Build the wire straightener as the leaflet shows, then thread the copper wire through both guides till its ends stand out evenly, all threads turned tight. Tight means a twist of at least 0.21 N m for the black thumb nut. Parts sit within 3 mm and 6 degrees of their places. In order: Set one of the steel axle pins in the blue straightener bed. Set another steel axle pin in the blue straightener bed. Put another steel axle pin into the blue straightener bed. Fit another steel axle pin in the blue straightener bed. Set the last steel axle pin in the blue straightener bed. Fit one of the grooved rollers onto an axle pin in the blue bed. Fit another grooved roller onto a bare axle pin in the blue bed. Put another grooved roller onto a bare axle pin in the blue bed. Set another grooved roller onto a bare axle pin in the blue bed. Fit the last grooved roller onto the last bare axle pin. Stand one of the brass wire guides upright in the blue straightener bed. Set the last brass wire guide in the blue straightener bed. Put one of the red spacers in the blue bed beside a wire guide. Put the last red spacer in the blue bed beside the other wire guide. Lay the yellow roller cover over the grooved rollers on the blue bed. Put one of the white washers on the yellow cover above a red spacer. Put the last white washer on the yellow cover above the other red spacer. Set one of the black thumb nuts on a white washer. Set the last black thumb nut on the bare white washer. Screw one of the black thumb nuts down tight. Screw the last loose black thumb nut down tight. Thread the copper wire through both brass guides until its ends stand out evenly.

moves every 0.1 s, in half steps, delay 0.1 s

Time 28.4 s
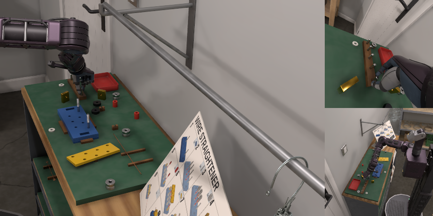C528 R433696646500600501526499597003t513528605i513550605m505537563r492534555l482533550e443616568

Rt499506500i500495500
Rt500505500i500495500
Rt500502499i500498499
Rt501506497i501494497m500500499r500500499l500500499
R499498502t501511495i502490495m500500497r500500497l500500498
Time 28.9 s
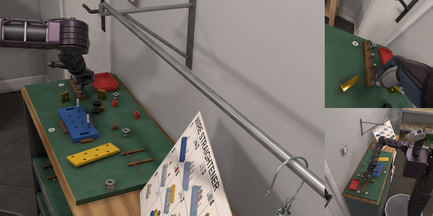C528 R433696645500600501526500597000t513531605i513548605m505537562r492534555l482533550e443616568

R499486502t501513495i502489495l501500498
R497468500i502489496m500500497l501500498
R498442493500502500500t502511496m500500497r500500498l501501498
R501420480500506500500r500500498e502432473
R508408451500514500500m500500497r500500498l500500498e500422445
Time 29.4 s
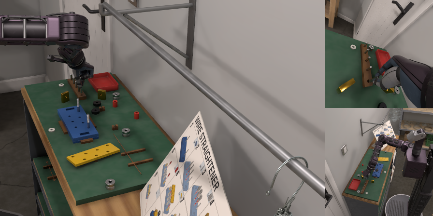C528 R433686644500600501528499596000t513532604i514548605m505537558r492534552l483534547e443608565

R512410423498522499500
R517430393497530500500m500500497r500500498l500500498
R520460374499536502500
R520506364499538502500
R522546365500538500500m500500498r500501498l500501499e468562366
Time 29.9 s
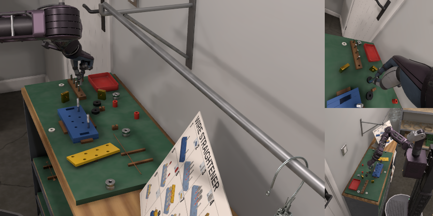C528 R438673617500600501551499586000t513532604i514548605m506537555r492534549l482534544e441600537

R520572377499536502500
R519578390497532500500
R513564418498522499500e461552429
R506544447498514499500
R503522476498508499500
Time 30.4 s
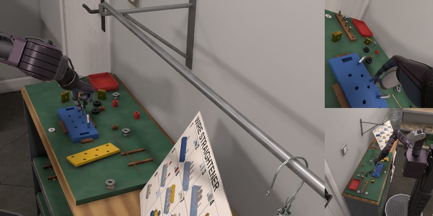C528 R442689593500600500570500572000t513532604i514548605m506537553r492535548l482534544e432615515

R501510493
R500504503
hold
R499500502
hold
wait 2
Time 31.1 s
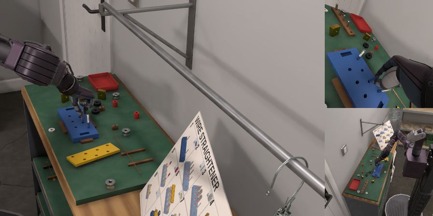C528 R443690592500600500571500571000t513532604i514548605m506537553r492535548l482534544e432616515

R500500503
R500504503502500501500
R500506503
R500508500
R497512500
R496516499
